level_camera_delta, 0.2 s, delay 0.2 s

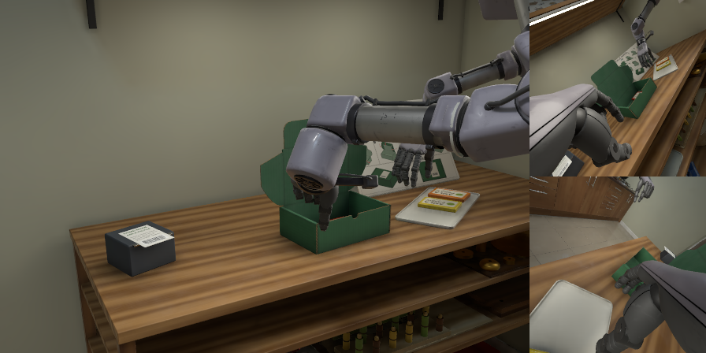R 416 413 1422, 0 100 0, -69 0 -72, 84, tips 15 -3 124, 25 96 126, 5 96 125, -15 96 121, -38 93 108. L 98 328 910, 3 93 37, -8 37 -92, 21, tips 15 -21 124, 23 -72 125, 5 -44 74, -11 -40 66, -27 -38 59. Base. Camera 525, -1 27 96, 100 3 0

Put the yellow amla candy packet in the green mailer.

R579517548499483499499t500500500i500501500r500500500l500501500 L500500500500500500500t500500500i500500500m500500499r500500500l500500500 B500500500
